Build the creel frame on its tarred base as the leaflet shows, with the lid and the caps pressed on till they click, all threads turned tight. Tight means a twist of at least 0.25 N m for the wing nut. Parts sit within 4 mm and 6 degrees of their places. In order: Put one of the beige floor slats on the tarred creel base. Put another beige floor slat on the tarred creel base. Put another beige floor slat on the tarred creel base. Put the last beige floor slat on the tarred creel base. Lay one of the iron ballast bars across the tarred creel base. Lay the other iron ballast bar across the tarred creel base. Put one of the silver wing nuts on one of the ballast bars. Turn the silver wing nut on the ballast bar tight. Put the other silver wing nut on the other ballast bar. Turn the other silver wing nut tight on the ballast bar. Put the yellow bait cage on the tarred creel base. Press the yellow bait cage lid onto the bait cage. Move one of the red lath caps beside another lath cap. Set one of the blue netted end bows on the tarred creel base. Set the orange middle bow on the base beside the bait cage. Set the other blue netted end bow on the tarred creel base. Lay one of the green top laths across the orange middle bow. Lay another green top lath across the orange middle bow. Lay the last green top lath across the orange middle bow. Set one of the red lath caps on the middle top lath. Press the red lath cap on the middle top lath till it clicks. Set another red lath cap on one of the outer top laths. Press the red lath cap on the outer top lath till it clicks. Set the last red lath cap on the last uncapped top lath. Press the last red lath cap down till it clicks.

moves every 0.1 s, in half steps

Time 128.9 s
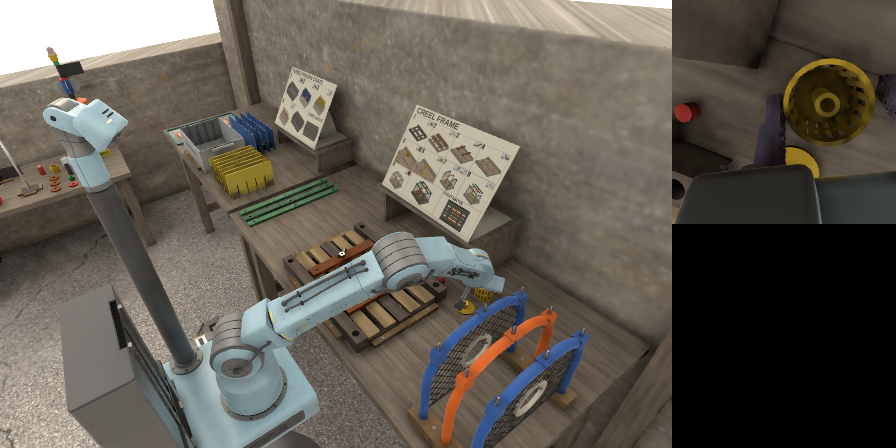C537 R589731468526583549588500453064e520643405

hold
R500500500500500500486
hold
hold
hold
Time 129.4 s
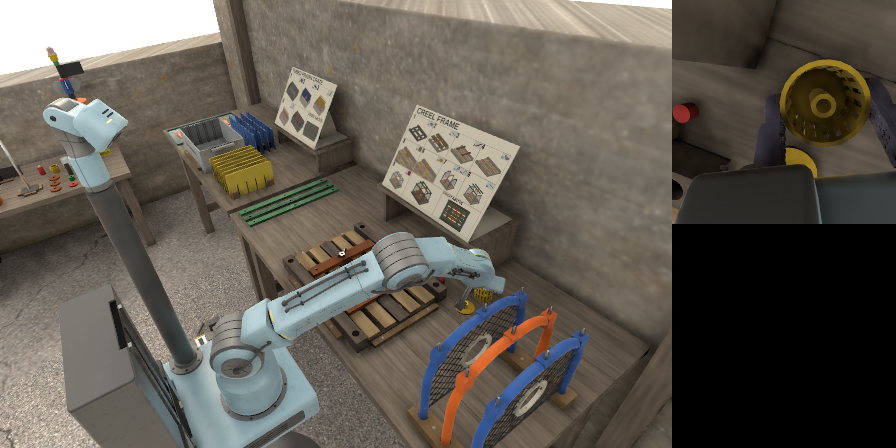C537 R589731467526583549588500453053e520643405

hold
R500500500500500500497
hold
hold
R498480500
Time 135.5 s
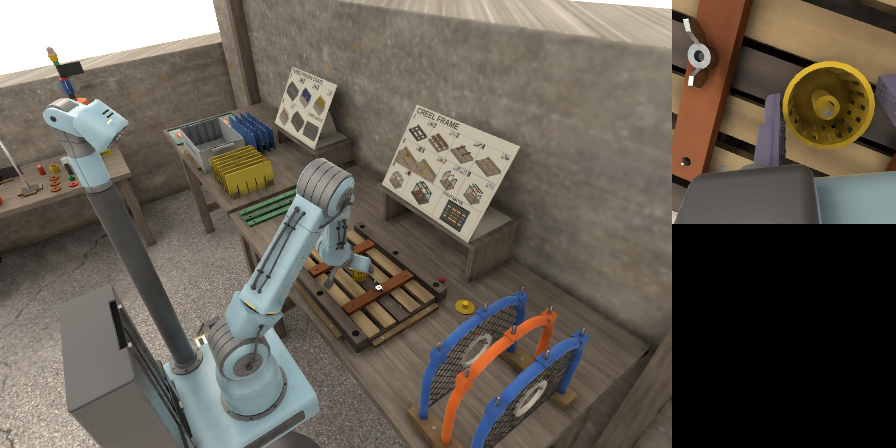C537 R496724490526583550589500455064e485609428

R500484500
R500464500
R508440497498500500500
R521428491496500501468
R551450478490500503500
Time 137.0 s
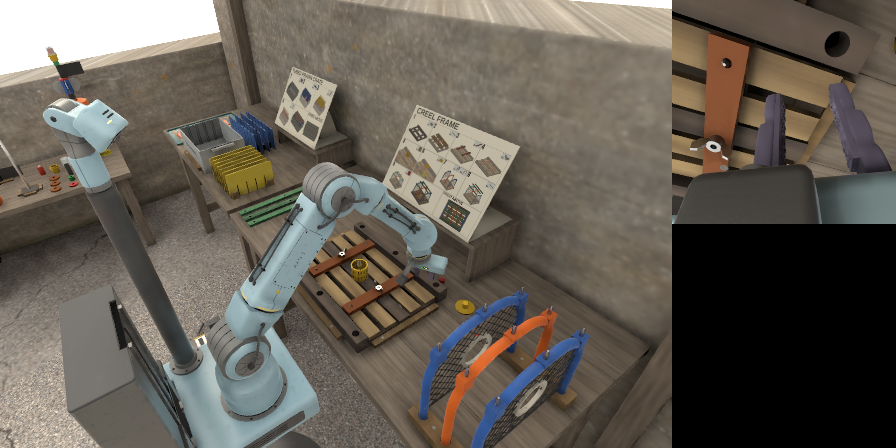C537 R545717467510597520589500454032e489613429

R596506455481502509500
R595508457481502509500
R591514458481500509500
R575534464487500506500
R555550475492502503500
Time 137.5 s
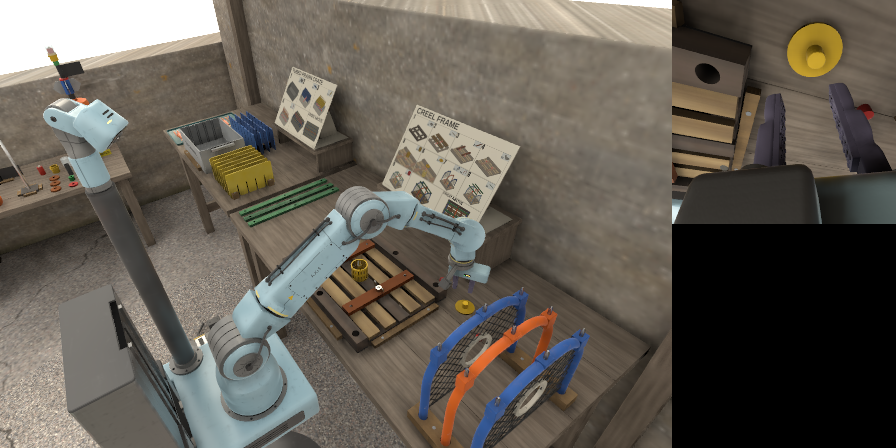C537 R571720455501600502589500454032e504631431

R527548490496500503500
R508538497498500500500
R500520500
hold
R500500500
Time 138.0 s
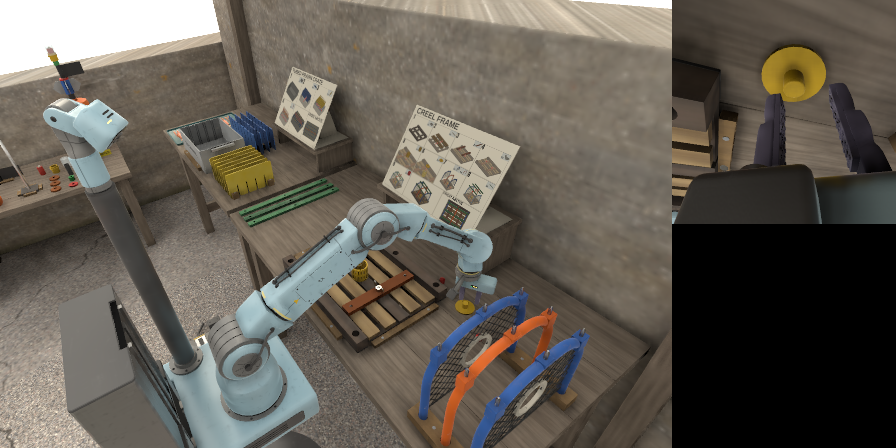C537 R576730453500600500588500453032e509638432

hold
R498504500
R494516501
R490528502
R492534501
R498530500
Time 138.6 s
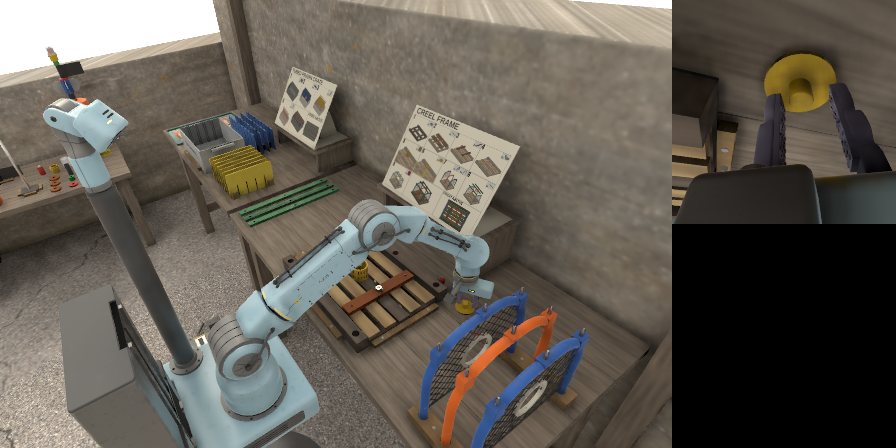C537 R575735453500600500589500453032e509640433

R504518497
R507504495
R506502497
hold
hold
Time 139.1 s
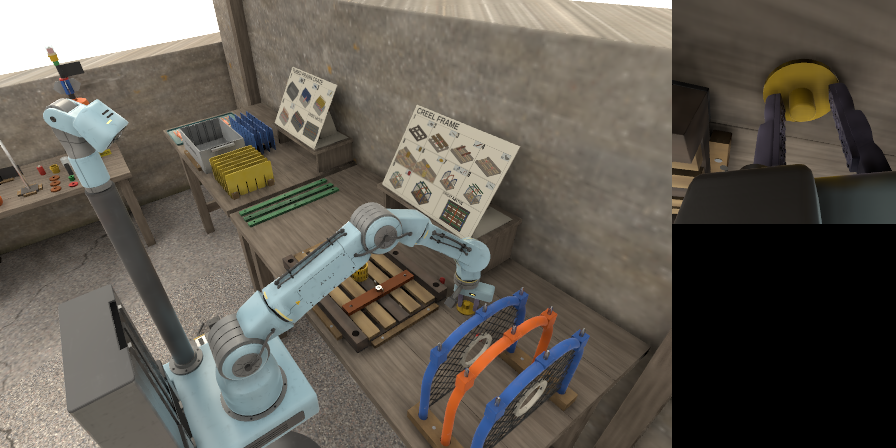C537 R576737453500600500588500453032e510642433

R500502500502500500468
hold
hold
hold
hold
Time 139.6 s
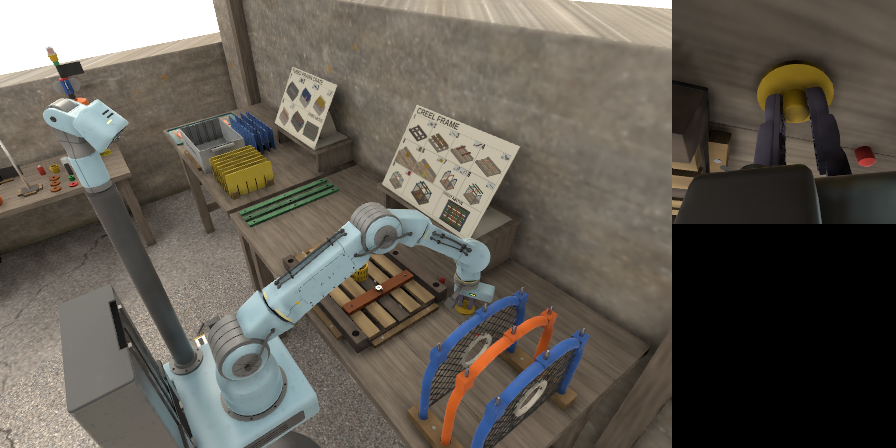C537 R576737452501600500588500453017e510641432

hold
hold
hold
R500486500
R498466502
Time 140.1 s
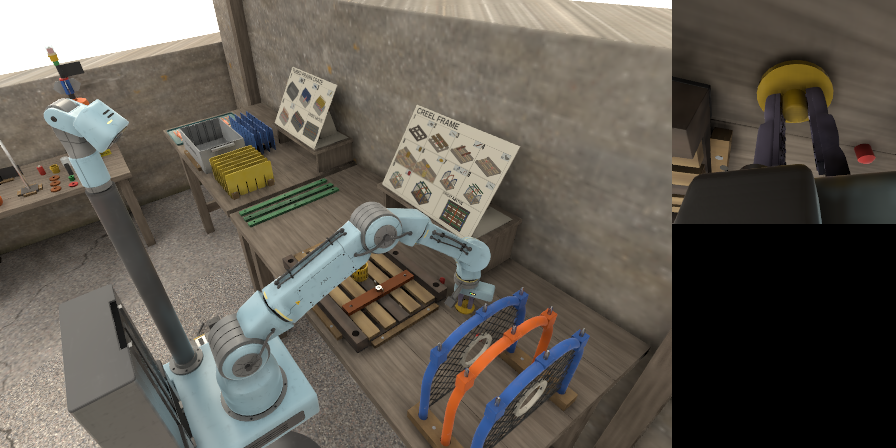C537 R576735453500600500588500453016e510641432

R489442506
R474428512
R451428522
R432436531498498502500
R421448537
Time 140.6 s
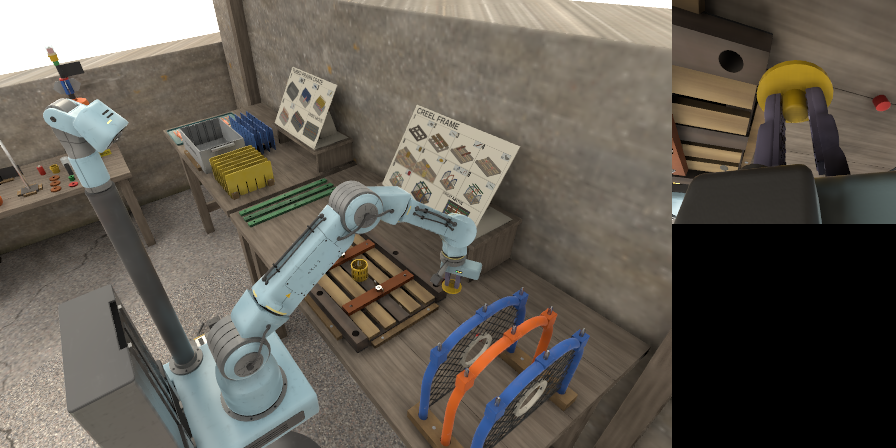C537 R566719457500600500589500454016e500626433

R417458537e434444520
R413464538
R411468538
R413472538
R411472540
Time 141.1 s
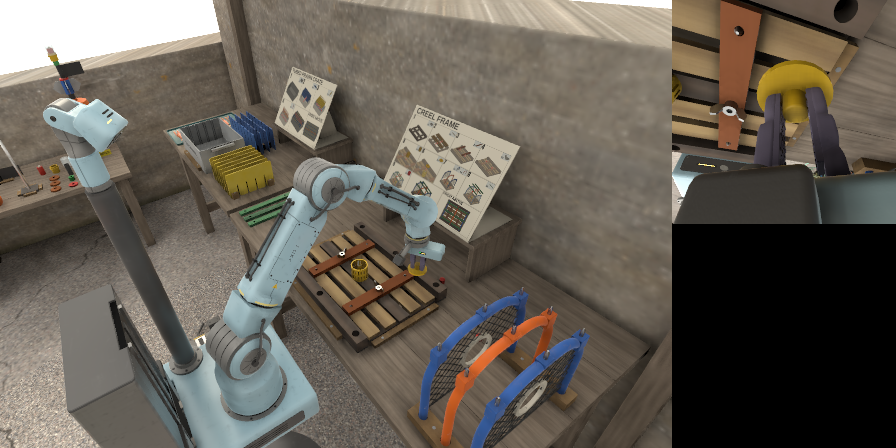C537 R539708469500600500589500454016e482612437

R409474542500498500500
R411476540
R409478540
R407480541
R409488540498498502500
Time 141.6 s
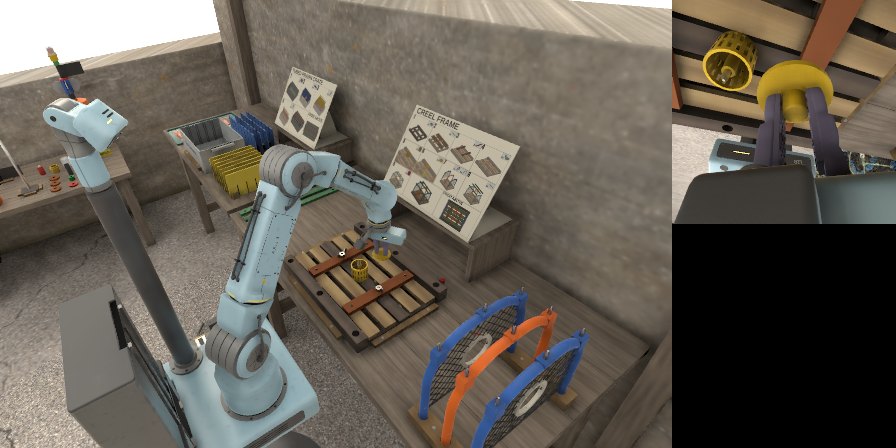C537 R514702480500600500589500455016e465603438

R411500538
R426524534
R447544524
R474546512
R490536503
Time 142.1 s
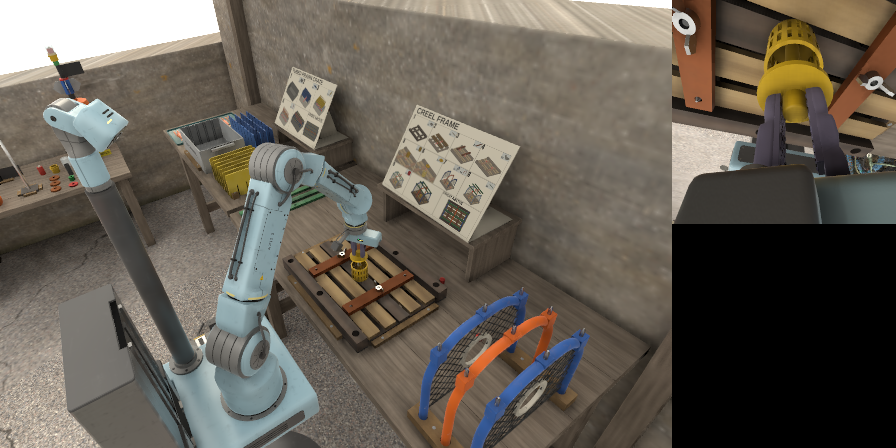C537 R499710487499600500589501455016e459604443

R500518500
hold
hold
R500506498502500498500
R500512498501500496500
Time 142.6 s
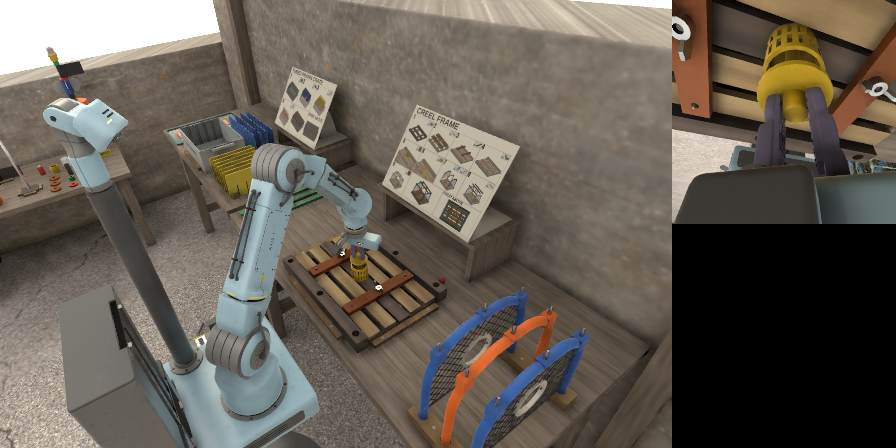C537 R499712487500600500589501455016e459605444

R500516500501500496500
R500520500
R500522500
R502522500
R500522500
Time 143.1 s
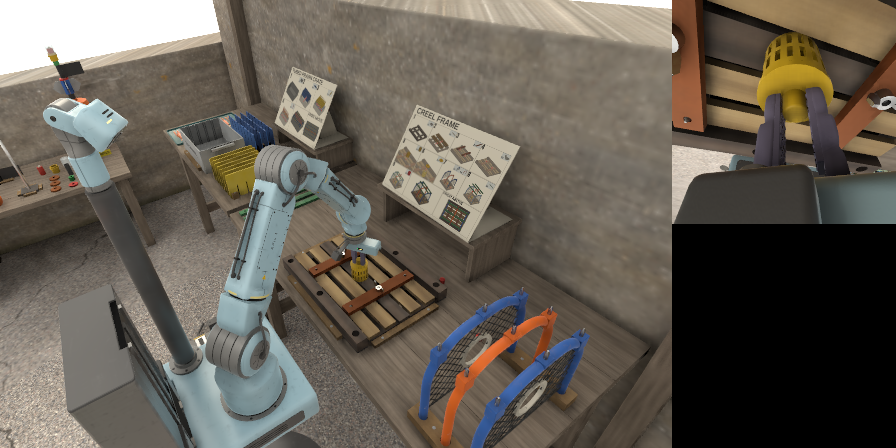C537 R499718487501600501589499455016e461607446

R500518498
R502522498
R502528498
hold
hold
R502520498
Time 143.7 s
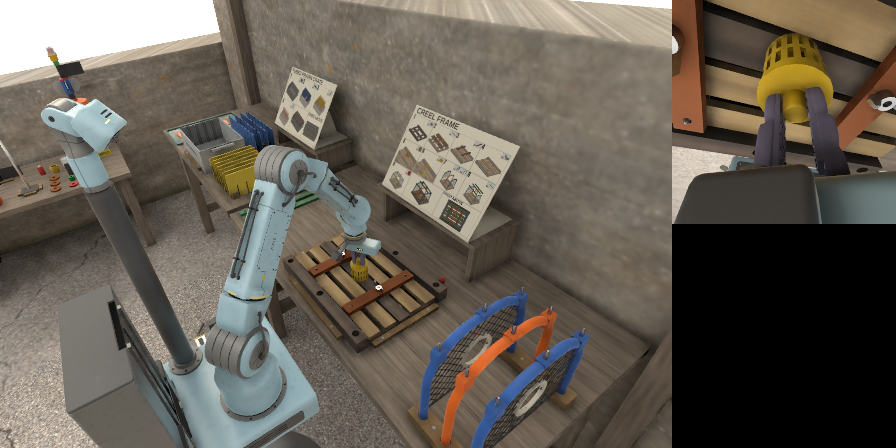C537 R499718487502600501589499455016e461607446

R502512498
R502504498
R502500498
R502498498
hold
hold
R500500500
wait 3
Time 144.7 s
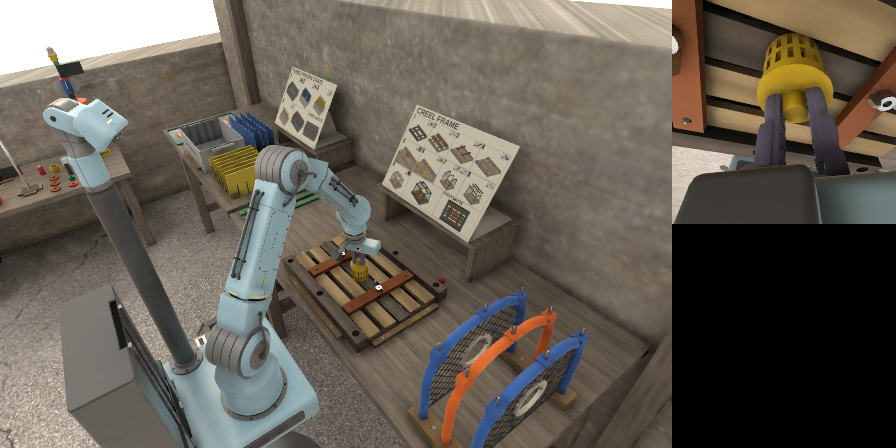C537 R499718487501600501589499455016e461607446

R500500500500500500516
R500498498
hold
hold
R500500500
R498500502
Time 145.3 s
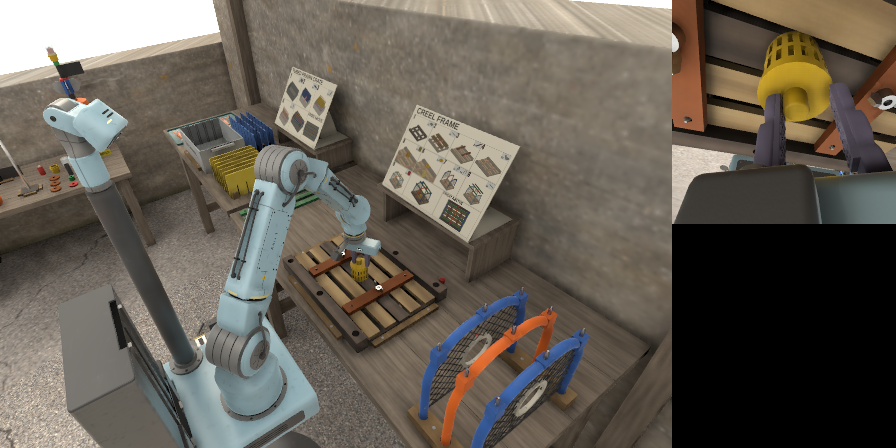C537 R499718487501600501589499455032e461607446

R496500503
hold
R498500500
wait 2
R500484500
R502464500
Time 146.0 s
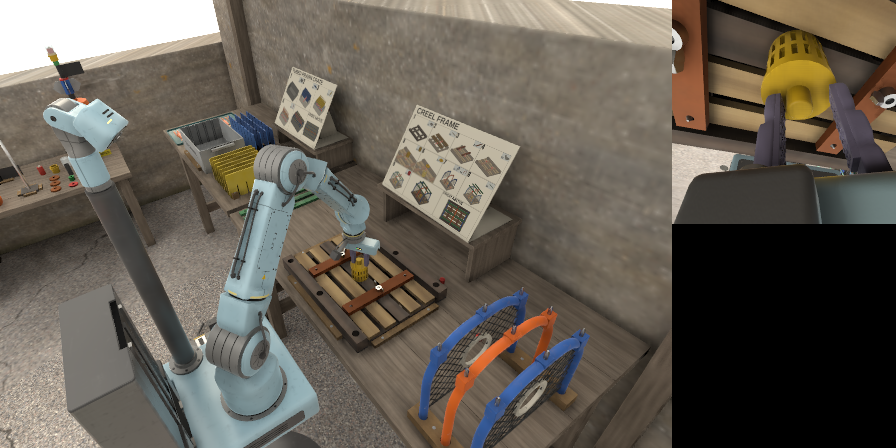C537 R499717487501600501589499455032e460606445

R517444503502504498500
R538440508502508498500
R568464510504514497500
R593500510508520497500
R604524506508524497500
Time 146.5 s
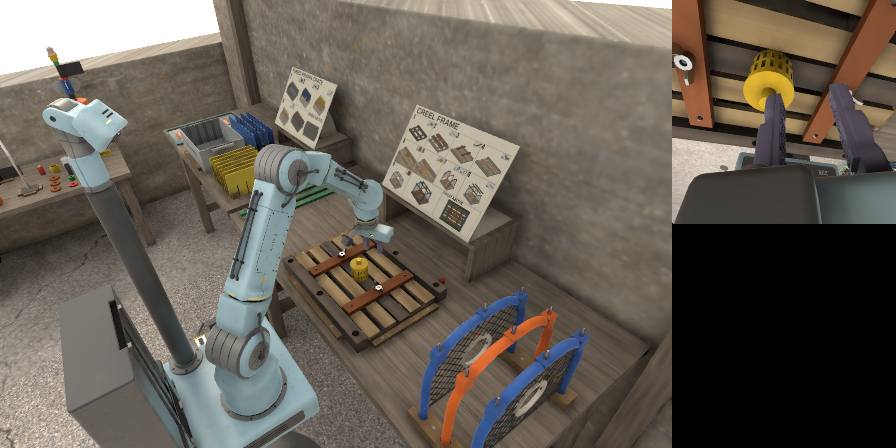C537 R512707489504600504584499446032e463606443

R605532500507526495500
R600536495509526495500
R602538490509526495500
R599538487507526493500
R597540485507524493500
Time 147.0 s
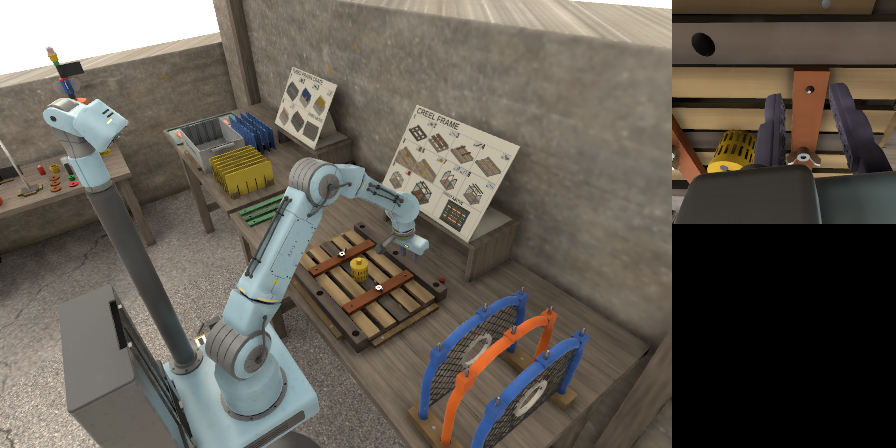C537 R540716487510599509569500427032e480618447

R593538484507522493500
R582534483505522495500
R561526487503516495500
R539518492501510496500
R517506495
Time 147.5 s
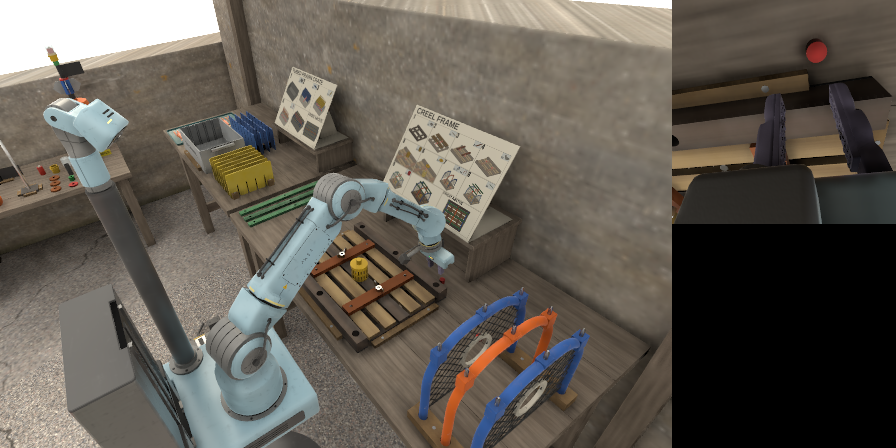C537 R559724483516598511556500417032e491629447

hold
hold
R500500500
R502502500
R508506497502502500500
R516510496
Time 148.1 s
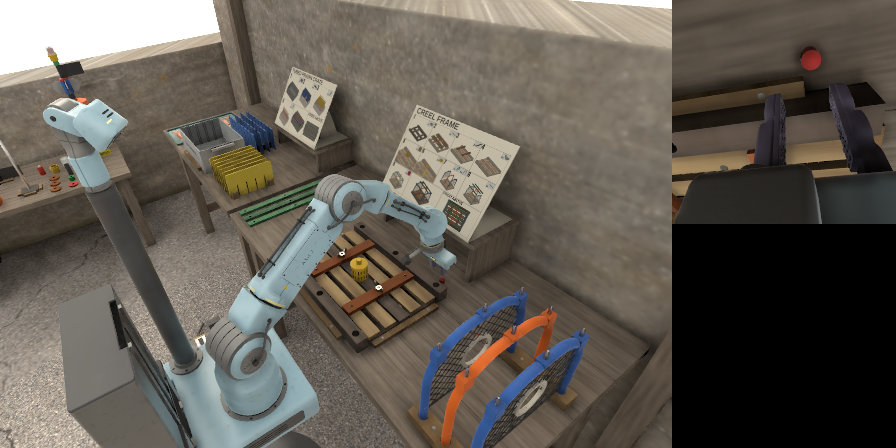C537 R561725483517598511555500416032e492629447

R525518492500502500500
R527524492500504500500
R517522495
R506518499
R500512500
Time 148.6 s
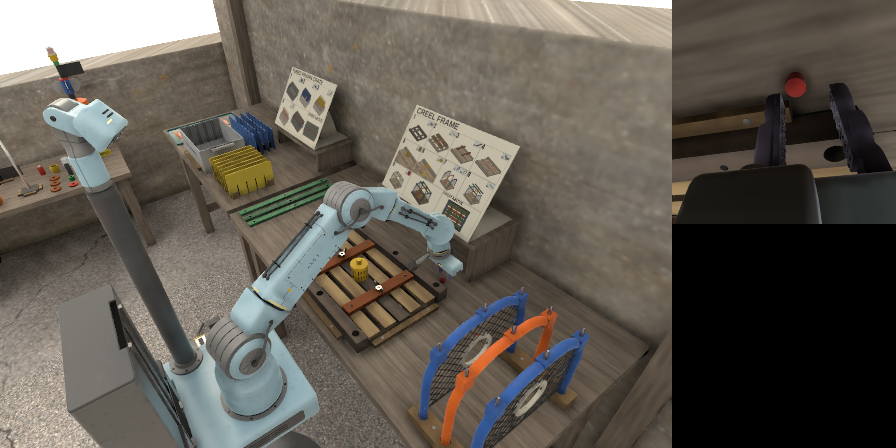C537 R566730481517598511553500415032e496635447

hold
hold
hold
R497514505
R495528507
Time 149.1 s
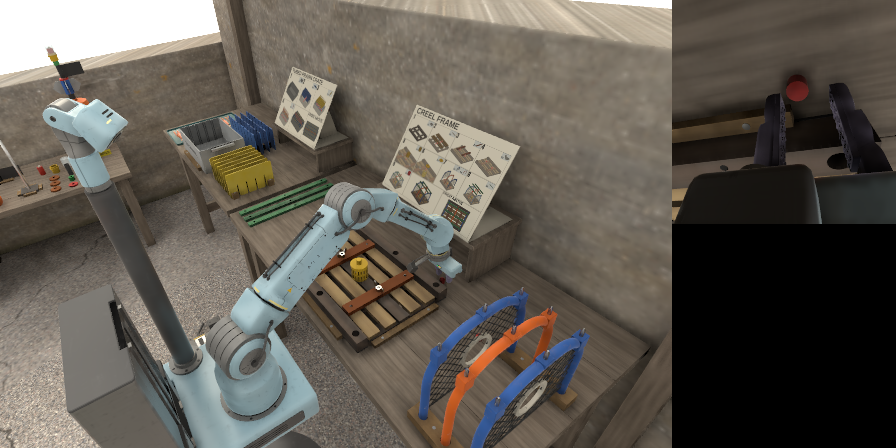C537 R566732482518598511553500415032e496635448

R495532505
R498526500
R503516495
R505506493
R503500495
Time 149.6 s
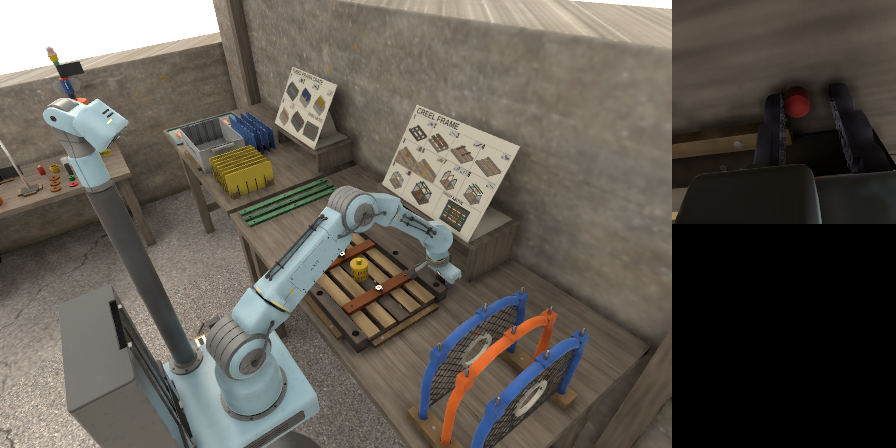C537 R566737481518598511553500415032e498638448

hold
R500500500500500500468
hold
hold
hold
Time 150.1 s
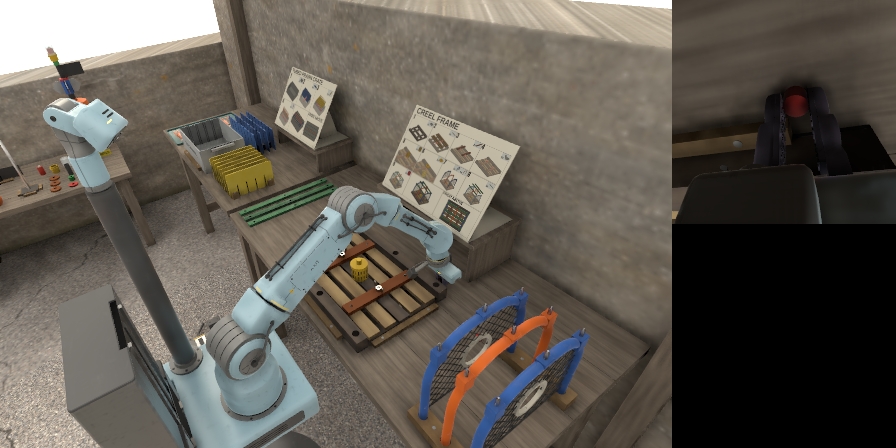C537 R566737481518598511553500415017e498638448

hold
hold
hold
hold
R500484500
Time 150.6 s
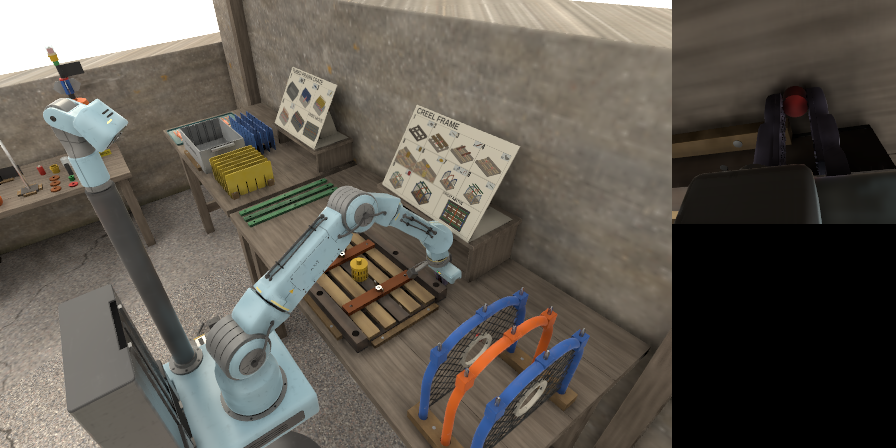C537 R566737481518598511553500415016e498638448

R499464496
R499442478500502500500e480460487
R498428458500504500500
R494428434500506500500
R493438418500508500500
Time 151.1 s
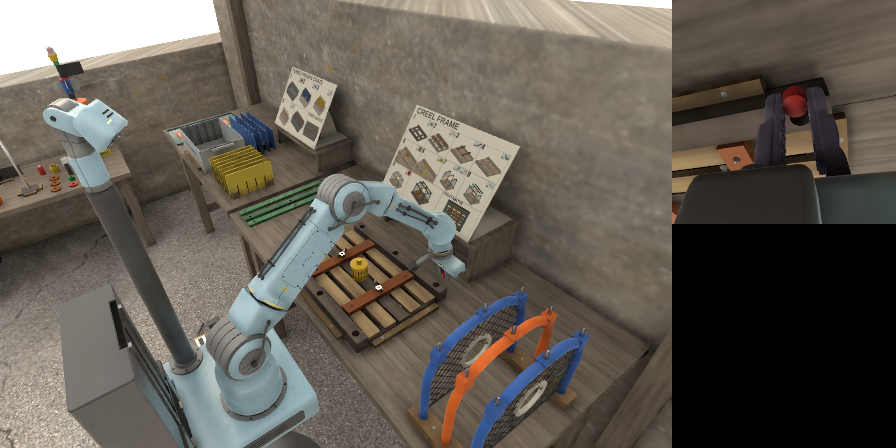C537 R565722473518598511551500414016e493626442

R492452406500508500500
R493470400500508500500
R492494398498508500500
R493514400498510500500
R492540408500510500500
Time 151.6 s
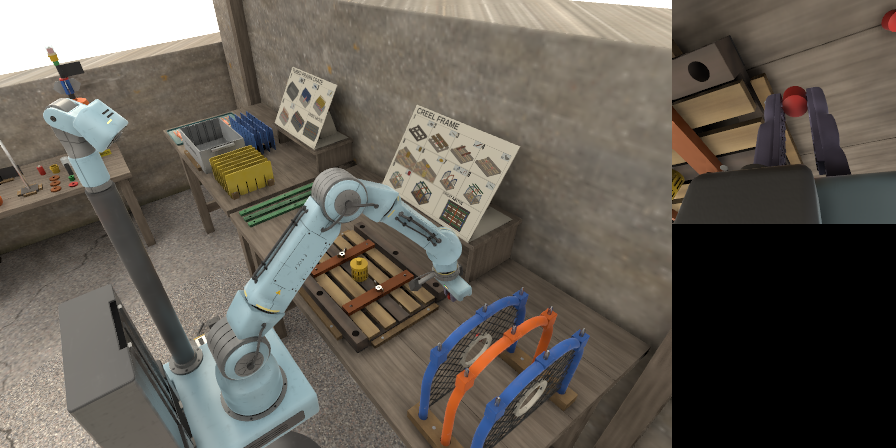C537 R562718443519598509542500409016e491615428

R494562420500508500500
R495576444500506500500
R497580468500506500500
R500566484
R501542496
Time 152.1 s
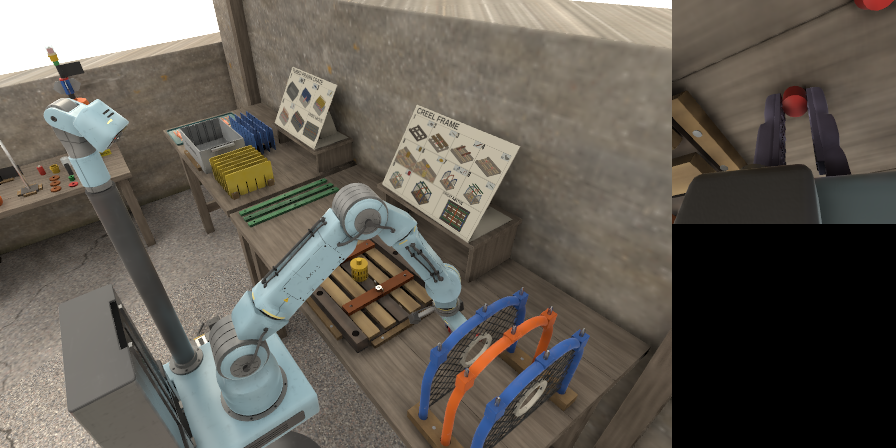C537 R561735432519598508538500407016e501621421

R498520500
hold
hold
R500500500
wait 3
R500500500500500500515
R500502502
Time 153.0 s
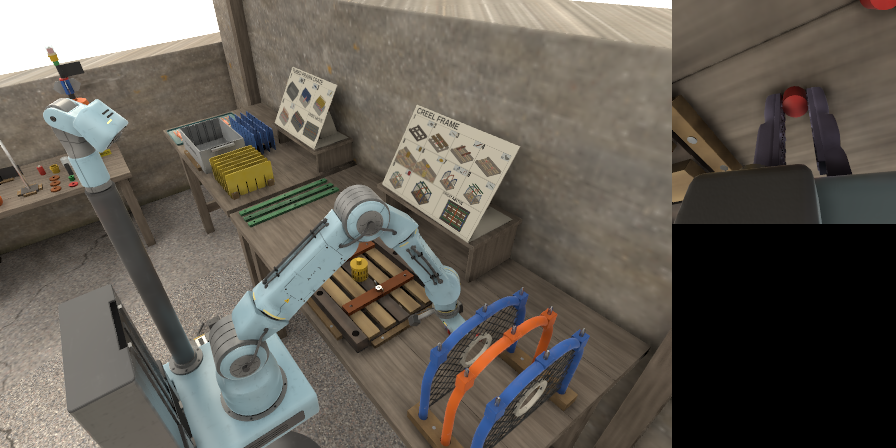C537 R561737432520598508538500407020e503623421

hold
hold
R500502500
R498502502
R499502504
hold
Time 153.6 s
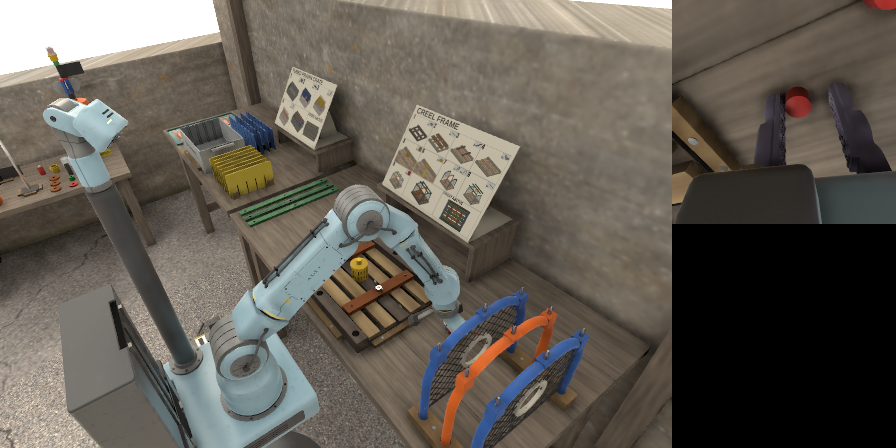C537 R561738432520598508538499407032e503623422

hold
R498484502
R498462502
R499434496500500502500
R501414492500498502507
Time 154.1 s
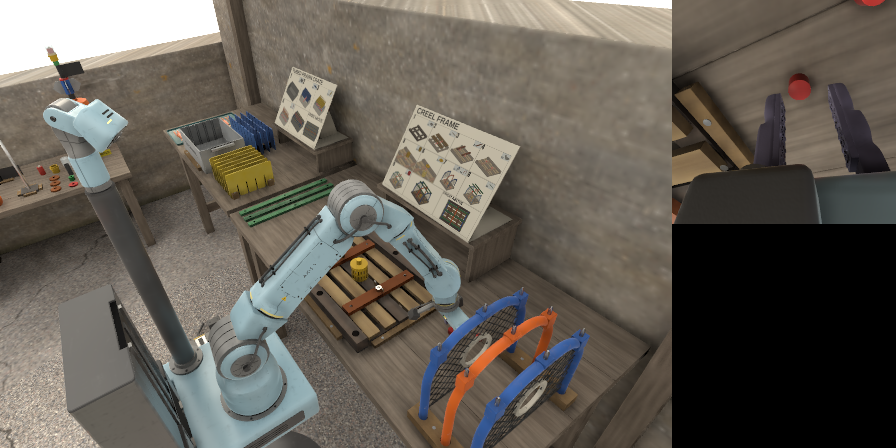C537 R561730432519598508538500408032e498618421

R502402486499496504500
R501396482497494507500
R500396476497494507500
R502396471497494507500
R503398465497494507500
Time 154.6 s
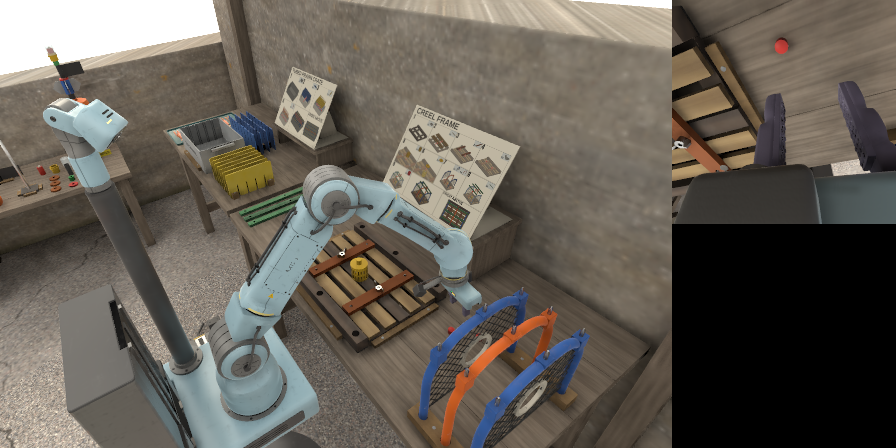C537 R561702427514599507542500409039e487606416

R502400463497494507500
R500400460497494507500
R502404457497492509500
R503404453497492509500
R502408449497494507500
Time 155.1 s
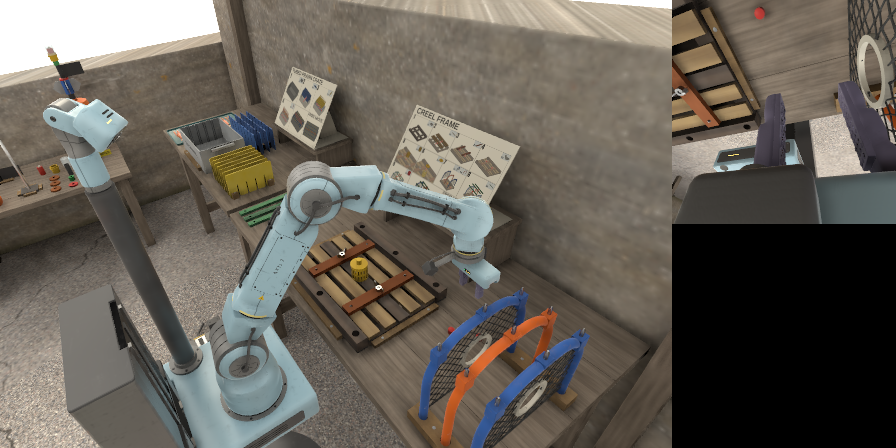C537 R562675415507600504548500412039e480600408

R502408445497494507500
R503412441497494507500
R506420432497494507500
R503436429497494507500
R504482435497496505500
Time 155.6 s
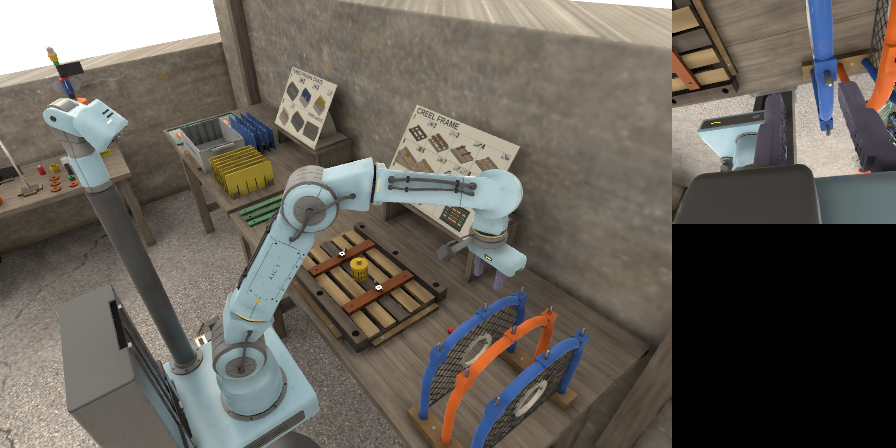C537 R562652398501600501553501415039e480598400

R504528447499498504500
R501546469498498502500
R500540490
R500522502
hold
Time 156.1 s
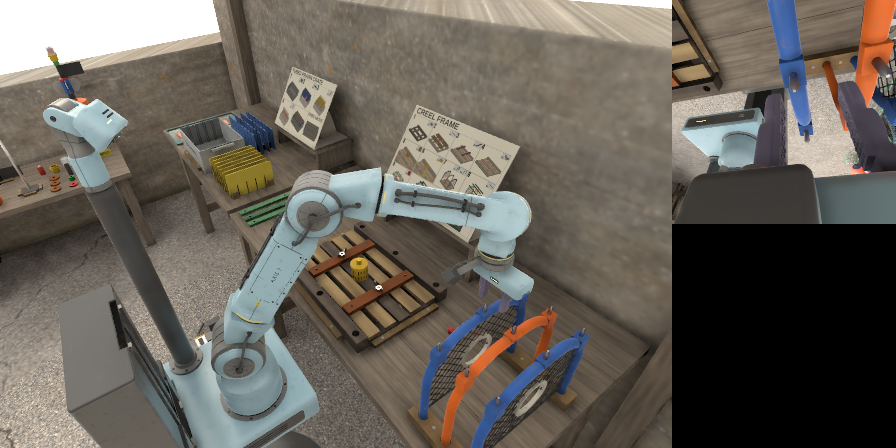C537 R563659390500600500554500416039e482599398

hold
hold
R494512503
R488524504
R489532506500502500500
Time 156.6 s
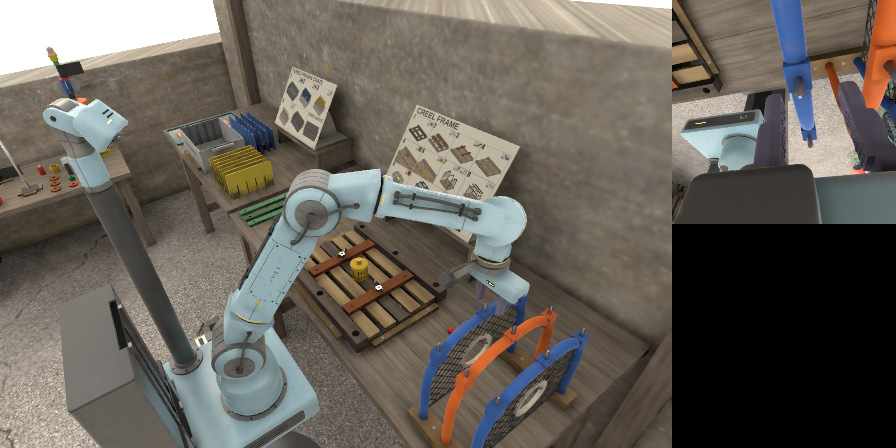C537 R561663391500600500554500416039e481599398

R491538505e498500512
R494538503
R498534500
R502530498
R502524500
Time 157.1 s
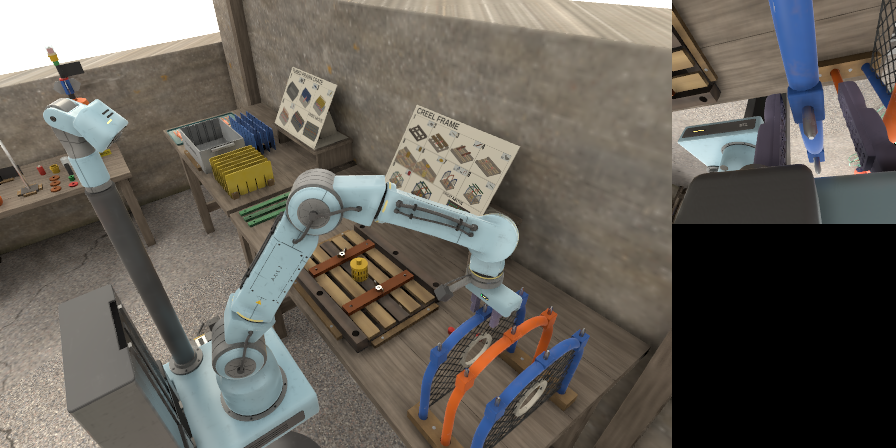C537 R560672391500600500553500415039e482600400

R503512495
R505504491
R503500493
R502500498
hold
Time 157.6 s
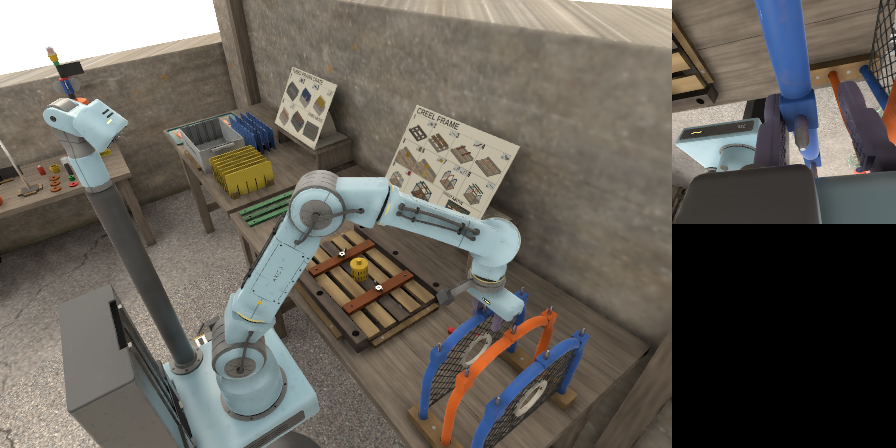C537 R561673390500600500553500415039e483600400

R500500500500500500461
hold
hold
hold
hold
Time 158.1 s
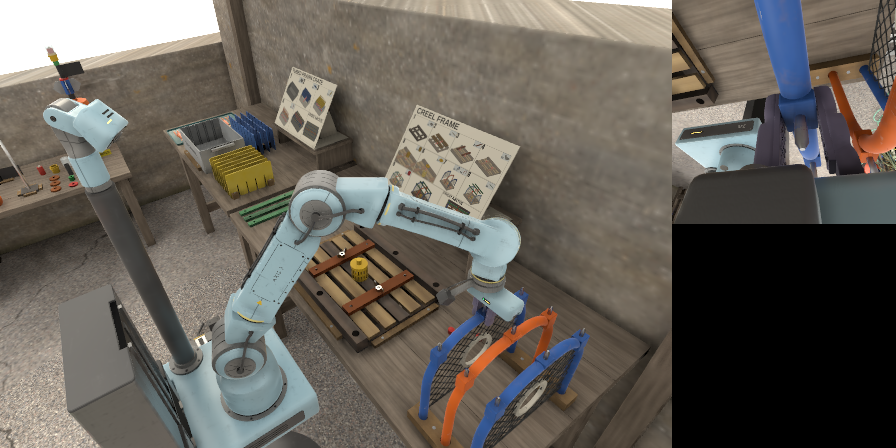C537 R561673390500600500553500415022e483600400

hold
hold
hold
R500482500
R500462502
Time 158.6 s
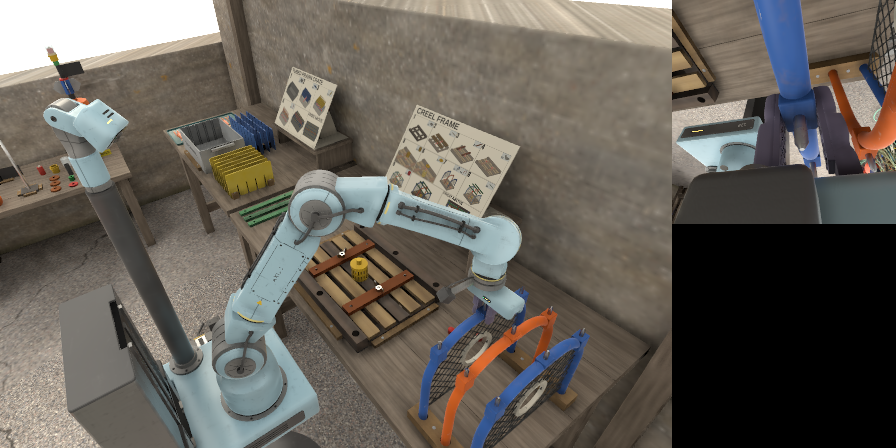C537 R561671390499600500553500415021e483600400

R495438507
R485424521
R467438550
R453462576
R444482585
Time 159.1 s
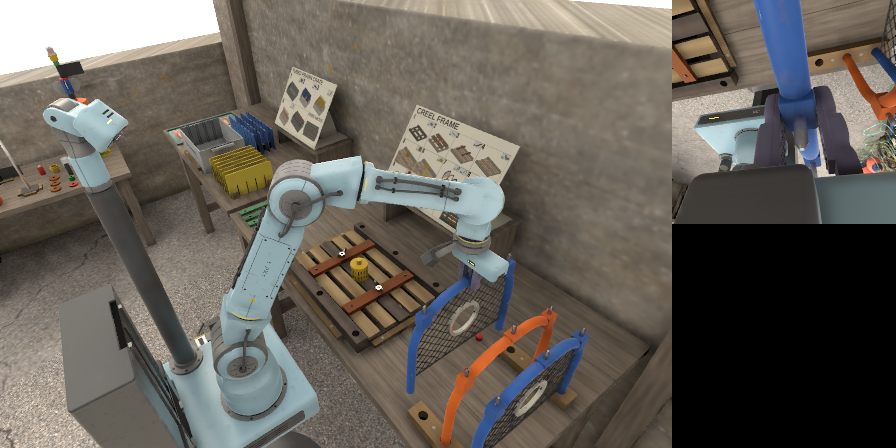C537 R555657400500600500553500415021e474595402

R441490588
R441496590
R443498590
R443500588500498500500
R441500590
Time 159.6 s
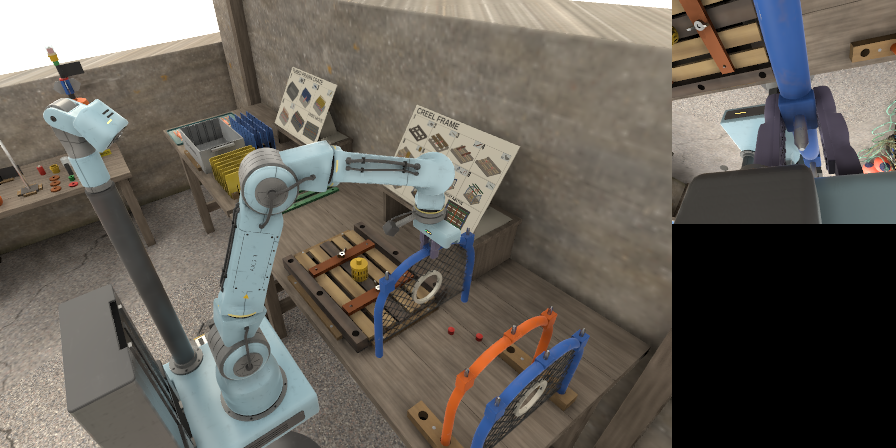C537 R537656427500600500554500416021e461590406

R441498590
R443498590
R443498588
R443496590
R443496588
